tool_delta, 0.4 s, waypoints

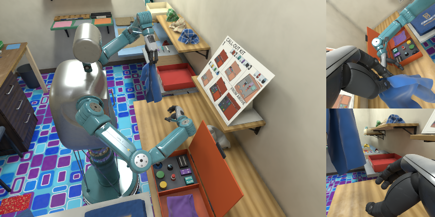R 29 807 853, -61 65 46, 38 -27 89, 40, tips 15 19 124, 21 74 125, 4 74 125. L -63 548 1000, 0 100 0, -47 0 88, 0, tips 18 -45 122, 26 -58 125, 5 -52 123. Base. Camera 1012, 0 66 75, 100 0 0

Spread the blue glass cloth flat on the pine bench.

R496496514513474480500t500500500i500499500m500500500 L500500500t500478489i495518492m500504498 B500500500
